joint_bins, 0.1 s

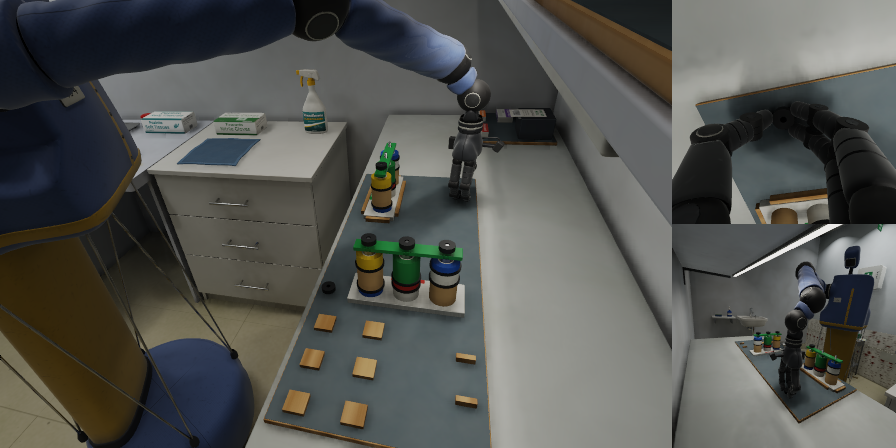R joints 97 -4 -140 46 -53 38 -81, 1019 -1 34, 0 0 -100, -63 -78 0, 20, tips 0 -26 177, 15 17 178, -15 17 178. Torso joints 703. Camera 561 -896 600, 9 82 -56, 98 -16 -8

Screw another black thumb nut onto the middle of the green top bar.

130 129 129 130 128 127 129 6 128 128 128 128 128 128 128 128 128 128
